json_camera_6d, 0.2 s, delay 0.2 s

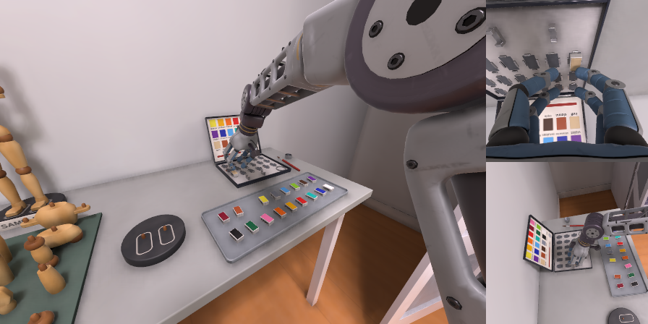R -25 3 621, -26 69 68, -86 15 -48, 24, tips 19 -20 147, 18 20 146, -18 20 147, -18 -20 147. Base. Head 18 24. Camera 303, 0 -92 -40
{"arm": {"position": [-0.025, 0.003, 0.621], "rotation": [0.434, 0.709, -0.556, -0.864, 0.153, -0.480], "gripper": 0.024, "thumb": [0.019, -0.020, 0.147], "index": [0.018, 0.020, 0.146], "middle": [-0.018, 0.020, 0.147], "ring": [-0.018, -0.020, 0.147]}, "base": [0.000, 0.000, 0.000], "head": [0.318, 0.413]}

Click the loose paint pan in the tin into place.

{"arm": {"position": [-0.022, 0.030, 0.637], "rotation": [0.427, 0.711, -0.559, -0.861, 0.131, -0.491], "gripper": 0.024, "thumb": [0.019, -0.020, 0.147], "index": [0.018, 0.020, 0.146], "middle": [-0.018, 0.020, 0.147], "ring": [-0.018, -0.020, 0.147]}, "base": [0.000, 0.000, 0.000], "head": [0.318, 0.413]}
